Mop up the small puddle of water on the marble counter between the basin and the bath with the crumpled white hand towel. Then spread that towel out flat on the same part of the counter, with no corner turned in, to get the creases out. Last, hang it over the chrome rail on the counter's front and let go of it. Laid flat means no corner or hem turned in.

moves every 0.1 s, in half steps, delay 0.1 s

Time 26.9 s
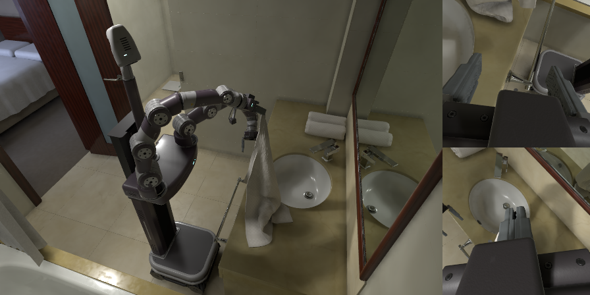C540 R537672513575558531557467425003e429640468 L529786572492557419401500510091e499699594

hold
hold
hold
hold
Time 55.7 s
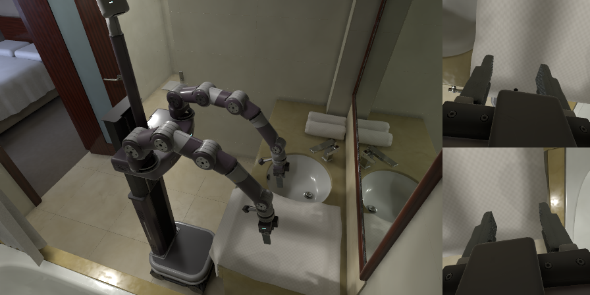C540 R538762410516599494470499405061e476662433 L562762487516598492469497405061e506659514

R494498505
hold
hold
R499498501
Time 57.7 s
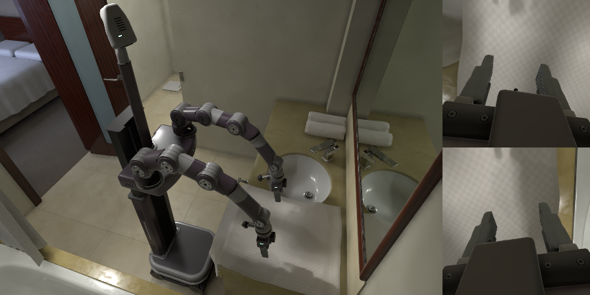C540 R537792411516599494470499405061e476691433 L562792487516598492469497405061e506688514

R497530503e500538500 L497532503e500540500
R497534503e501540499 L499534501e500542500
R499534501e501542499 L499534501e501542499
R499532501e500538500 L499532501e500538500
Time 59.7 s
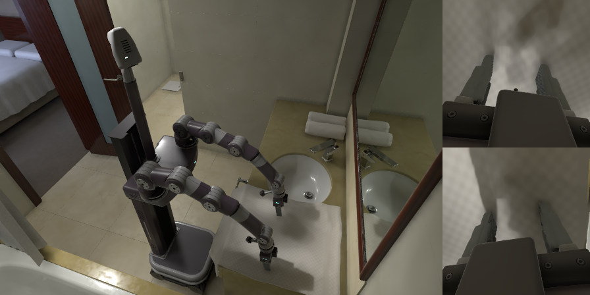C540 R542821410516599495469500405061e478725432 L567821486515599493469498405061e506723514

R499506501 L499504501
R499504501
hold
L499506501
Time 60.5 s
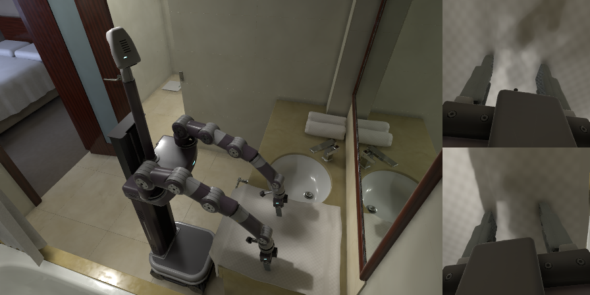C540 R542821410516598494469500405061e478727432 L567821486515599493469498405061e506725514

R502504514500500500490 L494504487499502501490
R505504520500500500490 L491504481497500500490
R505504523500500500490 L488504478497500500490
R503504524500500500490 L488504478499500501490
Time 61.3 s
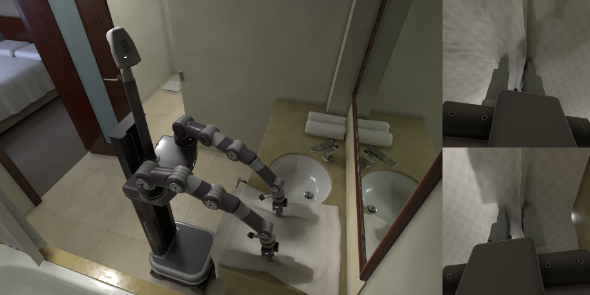C540 R545821416517598495469500405022e479727436 L565821479515599493469497405023e504728511

R497504503500500500490 L496504501499500499490
R496506501500500500493 L496504501500500500493
R496506501500500500493 L496504501500500500494
hold
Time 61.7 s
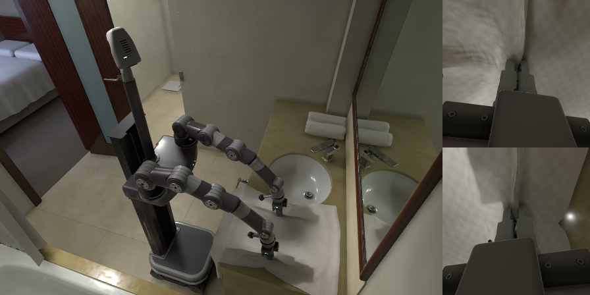C540 R545821416517598494469500405008e479727436 L565821479516598492469497405007e504727510

hold
hold
hold
hold
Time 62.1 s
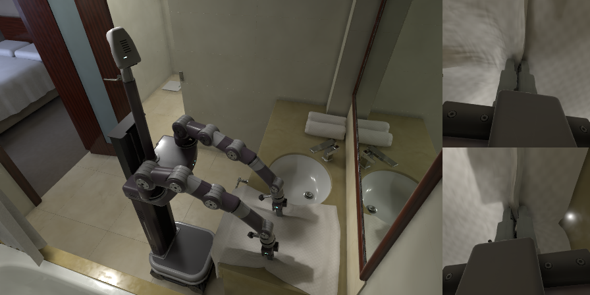C540 R545821416517598494469500405008e479727436 L565821479516598492469497405007e504727510

hold
hold
hold
R478492514501500499500 L480490513
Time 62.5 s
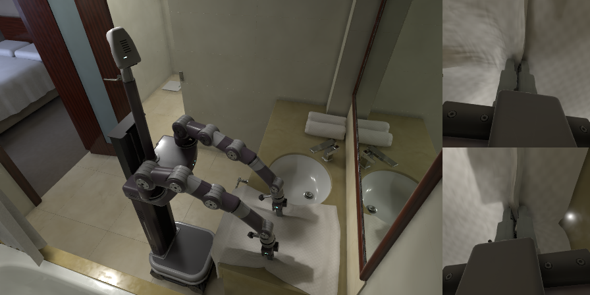C540 R545821416517598494469500405008e479727436 L565821479516598492469497405007e504727510

R460476528 L460474528499500499500
R443458541502500496500 L443458541497500497500
R433446548 L433446548497500497500
R427444550500498497500 L430442550500500497500
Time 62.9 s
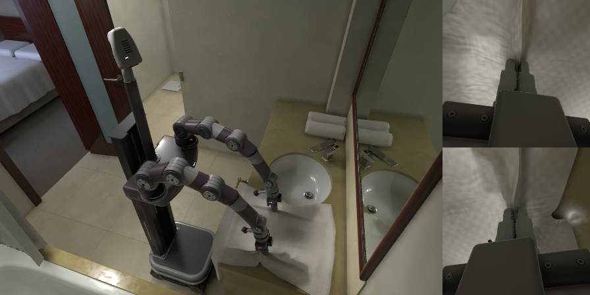C540 R537815422519598495469501405007e477713438 L557815485517598491469496405006e504711511

R428444549500498497500 L431444552500500497500
R433444548502500496500 L434446549499500499500
R435444548 L437444549499500499500
R438440548503500500500 L441440551501500499500
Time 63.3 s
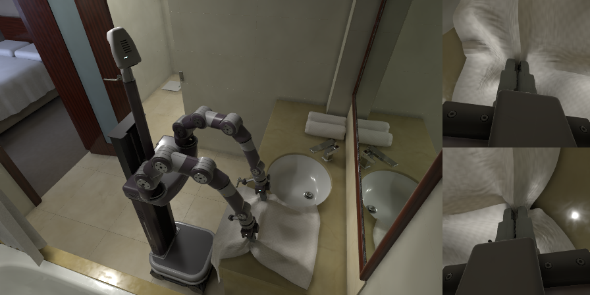C540 R522804432523597495469502405007e470693443 L542804495520597489469496405006e499690516

R442436550 L444436551
R447432551504498502500 L447432551
R449430551 L452430551503498503500
R454428550504500504500 L455426552504500504500
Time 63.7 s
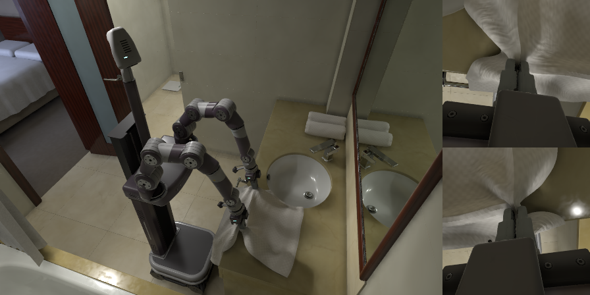C540 R510790443523597497470504405007e461678449 L531790505521597490469497405006e492674522

R456426550504500504500 L456426550504500504500
R458424552504500504500 L458424552504500504500
R456424550503500506500 L458424552504500504500
R455424549503500506500 L459424550506500503500
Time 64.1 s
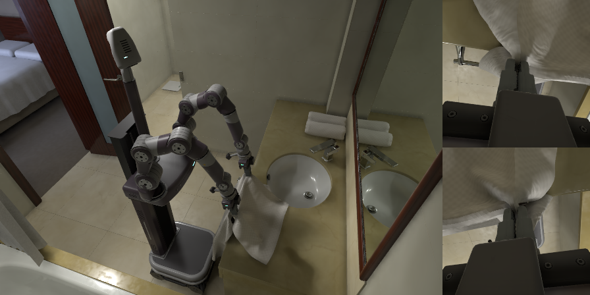C540 R500773454520598499469505405007e446661457 L520773517518598492469498405006e478656533

R458426546504500504500 L461426546
R464428544506498503500 L464428544
R467430541 L467430541
R470434535503500500500 L471434537503500500500
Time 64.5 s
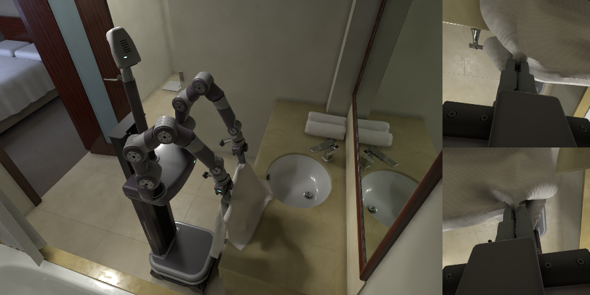C540 R493760463519598501470507405007e436654459 L513760526518598494469500405006e467647539

R473434533503500500500 L473434533
R473436530504500499500 L474436531504498499500
R475436528 L476436530503498497500
R479444524504500499500 L480444526
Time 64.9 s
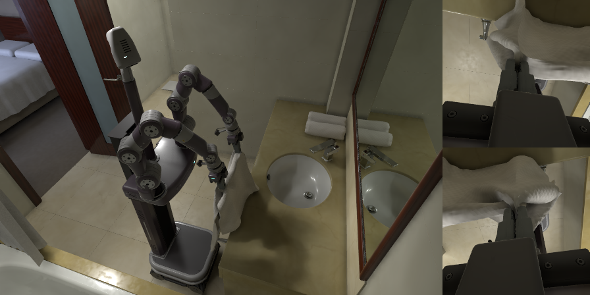C540 R487747469520598503470509405007e424648461 L507747533519598495469501405006e452641545

R483454520 L485456519501500499500
R492474512 L491474511
R498490504
hold
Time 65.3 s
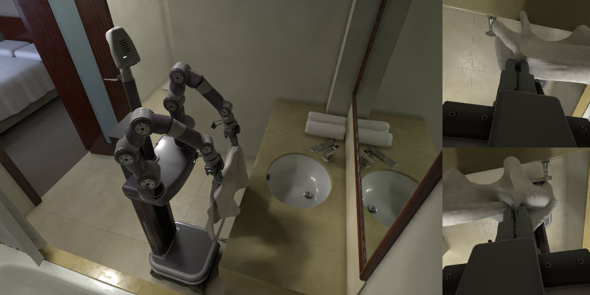C540 R484740473520598504470510405007e416645460 L504740536520598496470502405006e442638547

hold
L500496500
hold
R499498499
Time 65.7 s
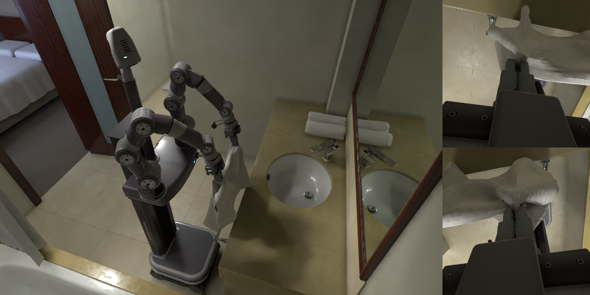C540 R484740473520598504470510405007e416645460 L505740536520598496470502405006e442638547

R500500497
hold
hold
hold
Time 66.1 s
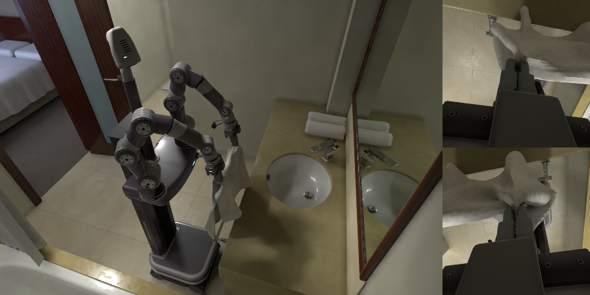C540 R484740473520598504470510405007e417645460 L505740536520598496470502405006e442638547

hold
hold
hold
hold
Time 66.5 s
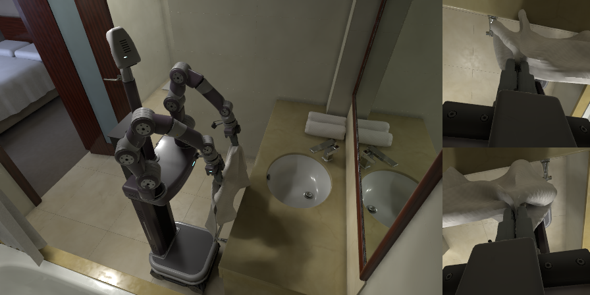C540 R484740473520598504470510405007e417645460 L505740536520598496470502405006e442638547

hold
hold
hold
hold
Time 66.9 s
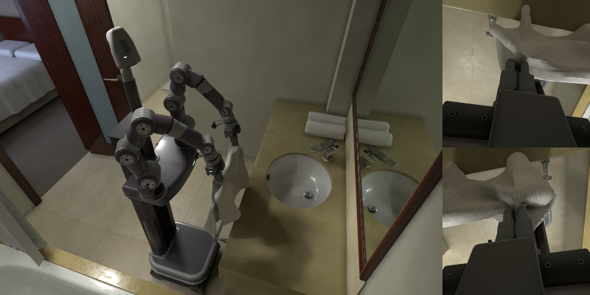C540 R484740473520598504470510405007e417645460 L505740536520598496470502405006e442638547

hold
hold
hold
hold
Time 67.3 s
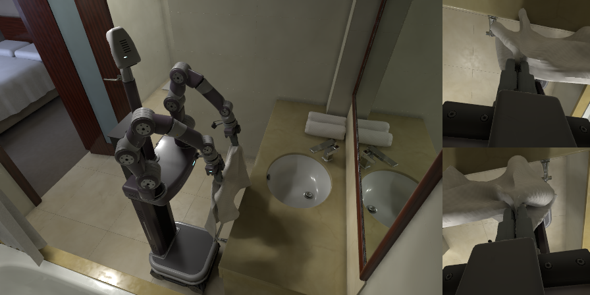C540 R484740473520598504470510405007e417645460 L505740536520598496470502405006e442638547

hold
hold
hold
hold
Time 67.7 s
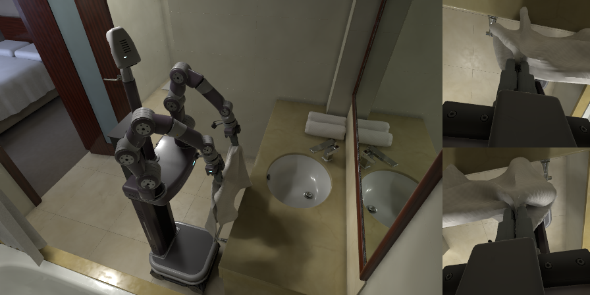C540 R484740473520598504470510405007e417645460 L505740536520598496470502405006e442638547

hold
hold
hold
hold
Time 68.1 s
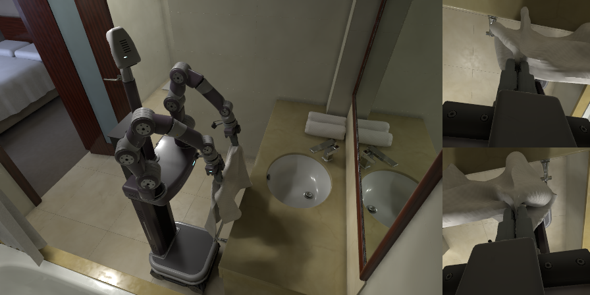C540 R484740473520598504470510405007e417645460 L505740536520598496470502405006e442638547

hold
hold
hold
hold
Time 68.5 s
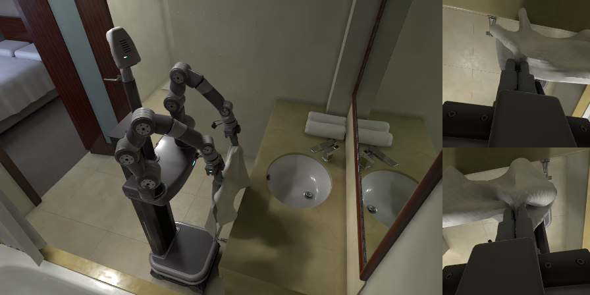C540 R484740473520598504470510405007e417645460 L505740536520598496470502405006e442638547

hold
hold
hold
hold
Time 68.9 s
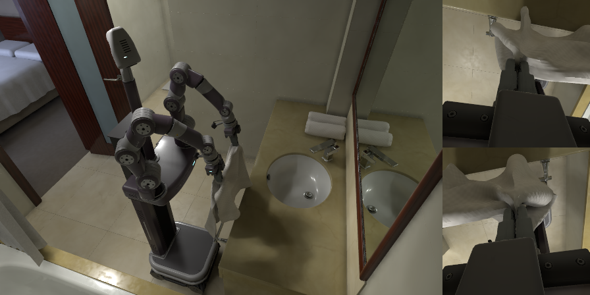C540 R484740473520598504470510405007e417645460 L505740536520598496470502405006e442638547

hold
hold
hold
hold
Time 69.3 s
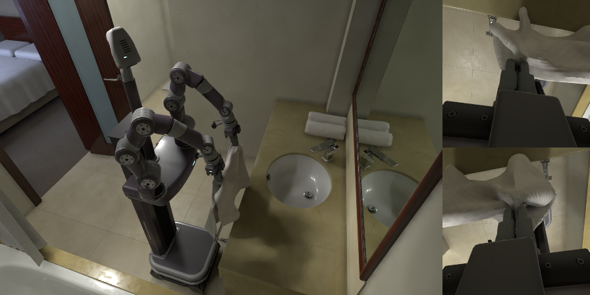C540 R484740473520598504470510405007e417645460 L505740536520598496470502405006e442638547

hold
hold
hold
hold
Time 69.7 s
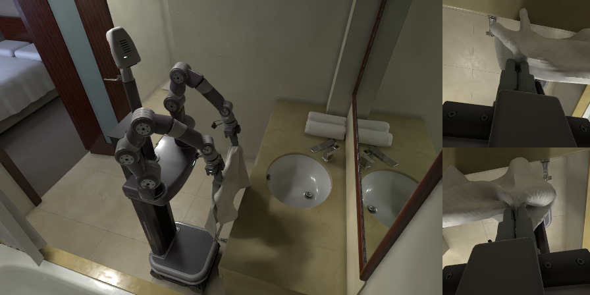C540 R484740473520598504470510405007e417645460 L505740536520598496470502405006e442638547

hold
hold
hold
hold
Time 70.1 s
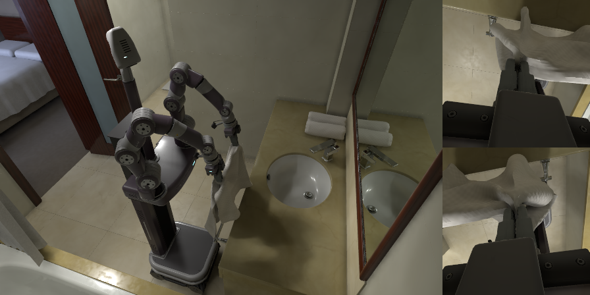C540 R484740473520598504470510405007e417645460 L505740536520598496470502405006e442638547

hold
hold
hold
hold
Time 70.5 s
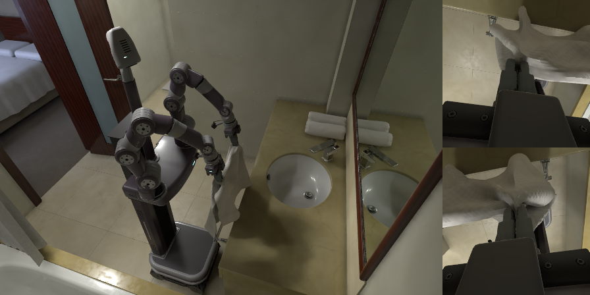C540 R484740473520598504470510405007e417645460 L505740536520598496470502405006e442638547

hold
hold
hold
hold
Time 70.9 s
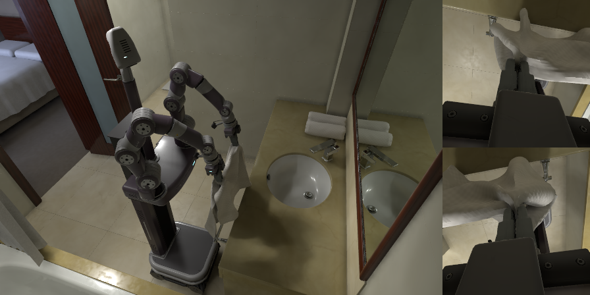C540 R484740473520598504470510405007e417645460 L505740536520598496470502405006e442638547

hold
hold
hold
hold
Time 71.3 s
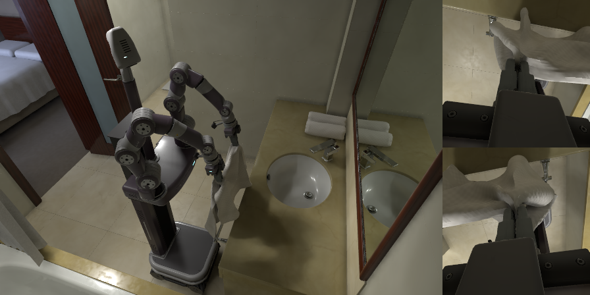C540 R484740473520598504470510405007e417645460 L505740536520598496470502405006e442638547

R491516502500500503500e514494504 L491516502501500504500e500498500
R484536503498500507500e529498506 L486538505502500509500e533502495
R483552505498500510500e536512507 L484554506502500511500e551506491
R484562503498500513500 L484562506502500511500e560512492
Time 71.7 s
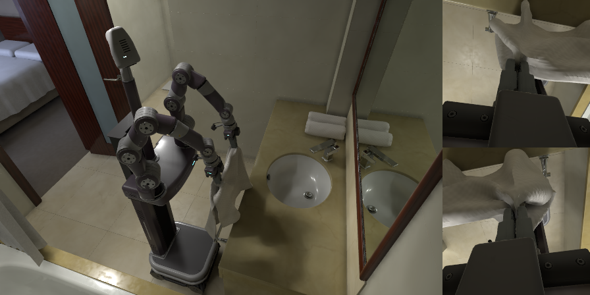C540 R482747473515599503470508405007e422645462 L502747537515599497469502405006e448639546

R489566502498500513500 L490566504502500511500e566520489
R497564500498500510500 L499566501504500510500
R506566497500500508500 L506566497502500509500
R512566495500500508500 L513566494501500507500
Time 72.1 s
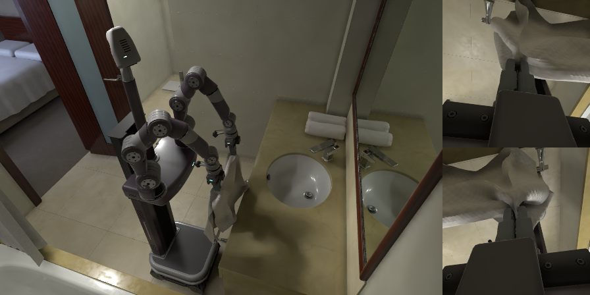C540 R481760473508600502469504405007e430649463 L502760537507600499469501405006e459643544

R516566494498498507500 L516566494501500507500
R516566494498498504500 L514566495500500506500
R512570495498500504500 L512570495501500504500
R507574496498500504500 L509572495501500504500
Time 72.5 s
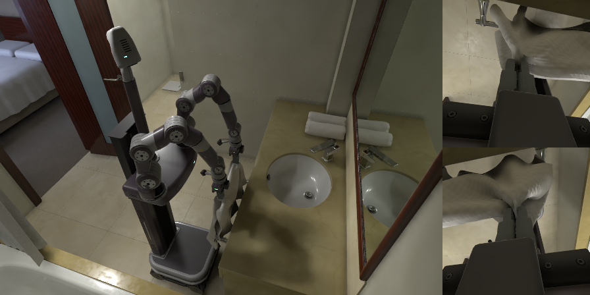C540 R485777472502600501469501405007e447661465 L506777536501600500469500405006e479655540

R506578497500500503500 L504576496
R506582497 L503582497500500500500
R501588499 L501590499
R499590499 L499590499
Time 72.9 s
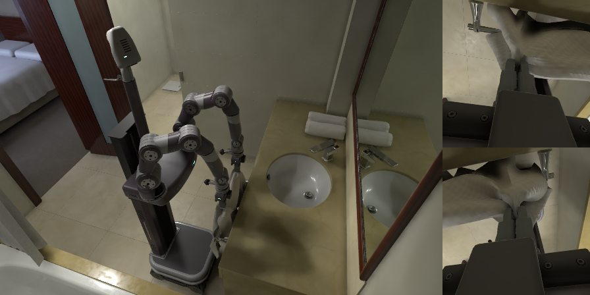C540 R487792472500600501469500405007e456670467 L507792536499600500469500405006e489665538

R497590500 L497590500
R497588500 L497588500e547586492
R499582501 L497582500
R499576501 L497574500
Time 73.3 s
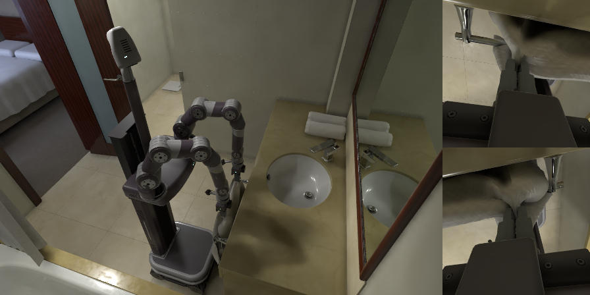C540 R486812472500600500469500405007e465686468 L507812536499600500469500405006e500683536

R497566500500500500500 L497566500
R497560500 L497560500
R499554501 L497554500
R497550500 L494550500
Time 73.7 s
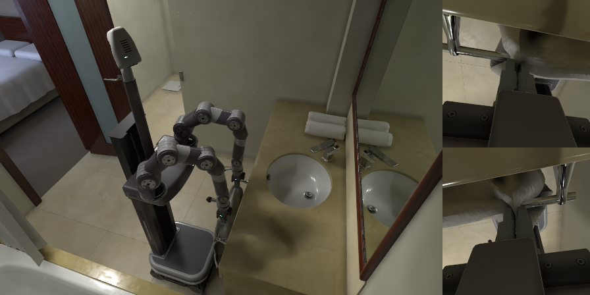C540 R486829472499600500469500405007e470704469 L507828536499600500469500405006e505701535

R497542500 L497542500
R497532500 L497532500
R499516501 L497516500
R497504500
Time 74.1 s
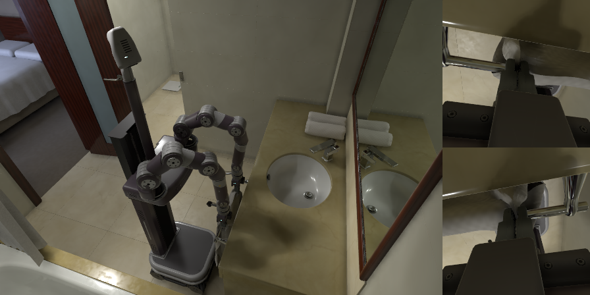C540 R486836472499600500469500405007e471710469 L507836536499600500469500405006e506708535

R499498499
hold
hold
hold
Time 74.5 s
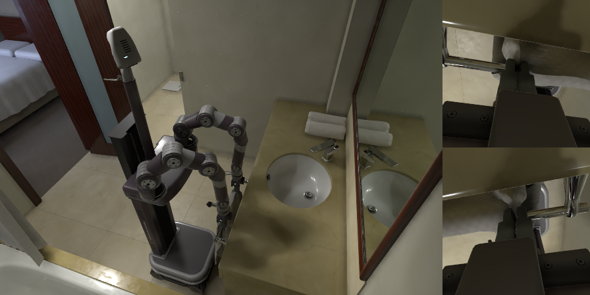C540 R486836472499600500469500405007e471711469 L506836536500600500469500405006e506709535

L499500499
hold
hold
hold
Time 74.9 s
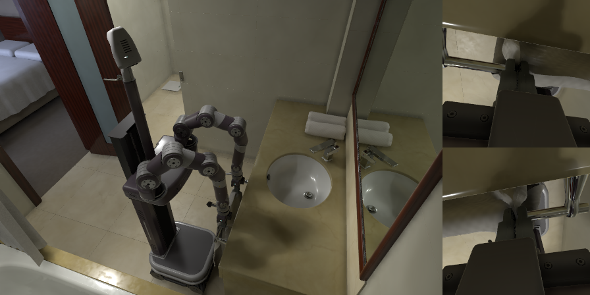C540 R486836472499600500469500405007e471711469 L507836535500600500469500405006e506709535

hold
hold
hold
hold
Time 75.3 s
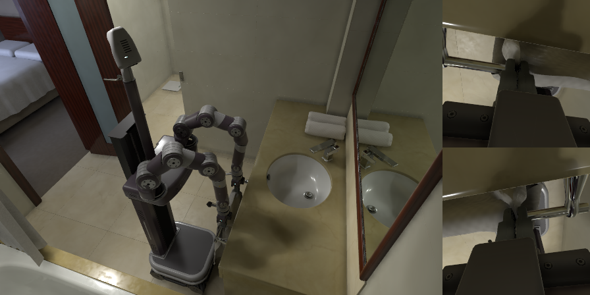C540 R486836472499600500469500405007e471711469 L507836535500600500469500405006e506709535

hold
hold
hold
hold
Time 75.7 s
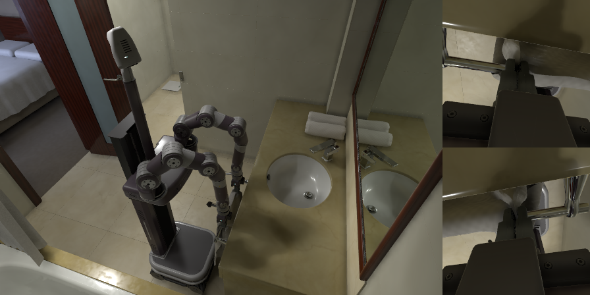C540 R486836472499600500469500405007e471711469 L507836535500600500469500405006e506709535

hold
hold
hold
R497498500500500500504 L499498499500500500504
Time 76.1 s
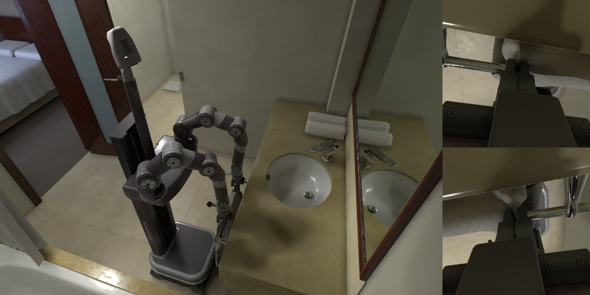C540 R486836472499600500469500405007e471711469 L507836535500600500469500405006e506709535

hold
hold
hold
R500498500500500500516 L497498500500500500517
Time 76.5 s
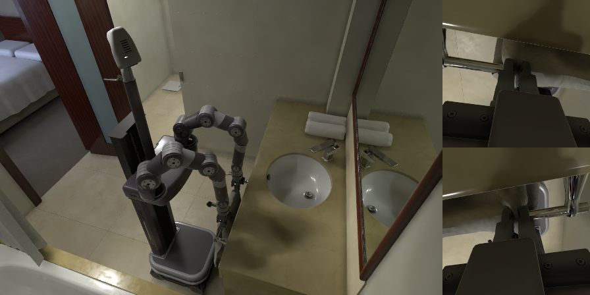C540 R486836472499600500469500405011e471711469 L507836535500600500469500405011e506709535

hold
hold
hold
R497498500501500499515 L499498499500500500515
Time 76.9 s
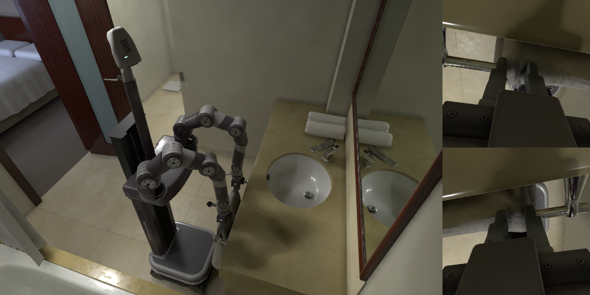C540 R486836472499600500469500405027e471711469 L506836535499600500469500405028e506709535

R497494500 L497494500
R496478498 L496478501
R493442501 L494442503
R487414498 L493414507
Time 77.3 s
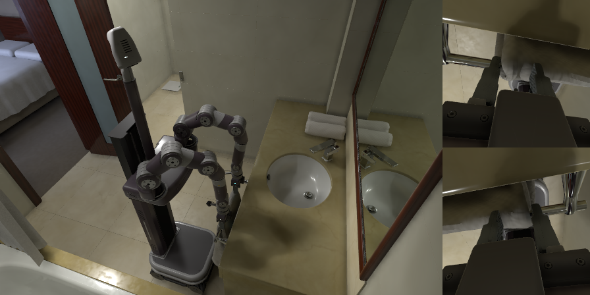C540 R486830472500600501469501405042e470705469 L506830536499600500469500405043e506703535

R482404489 L492404515
R480408478 L494406527
R478412466499500501500 L502410538
R475414458 L506414548
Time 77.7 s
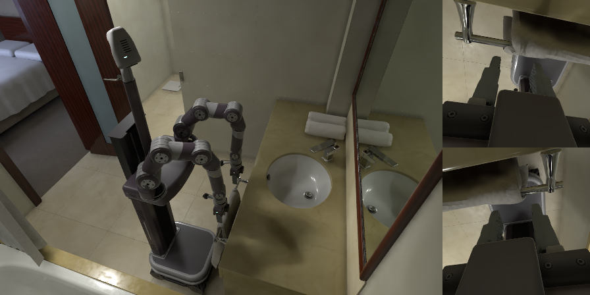C540 R483813469500600501469501405042e466691467 L505813540500600500469499405043e502688539

R473414452 L507414553e458422549
R474420453 L509418551
R477432459 L506428543
R482450468 L505446533
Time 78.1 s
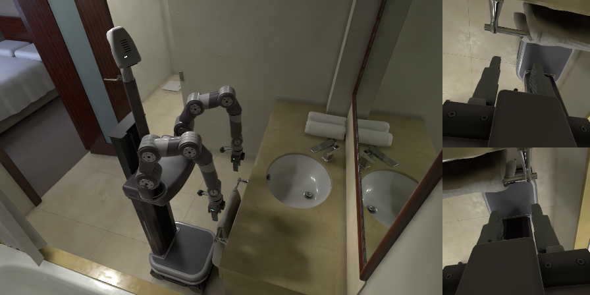C540 R478796460500600501469501405042e457674460 L507796550500600500469499405043e494672549

R490474482 L502474517
R497492494
hold
hold
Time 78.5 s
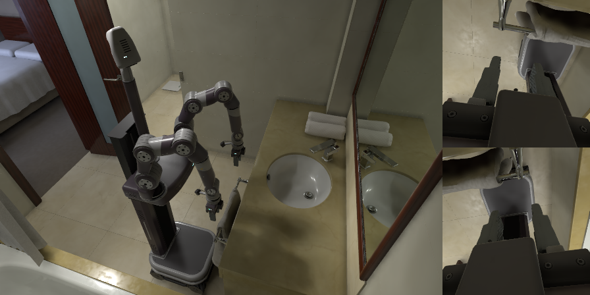C540 R476791457500600501469501405042e453668457 L507791554499600500469499405043e490666552

hold
hold
hold
hold
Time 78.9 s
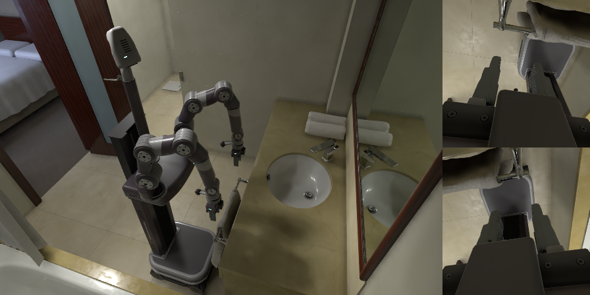C540 R476791457500600500469500405042e453668457 L507791554499600500469500405043e490666552

hold
hold
hold
hold
